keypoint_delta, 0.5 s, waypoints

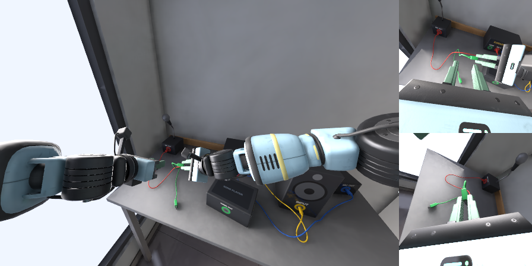R -59 369 408, -61 55 57, 12 -65 75, 11. L -143 297 341, 27 55 79, 95 -3 -31, 32. Base. Camera 1363, 0 48 88, 100 0 0

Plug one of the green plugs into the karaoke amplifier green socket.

R507522480454466463440473439 L428529500576493418598515451
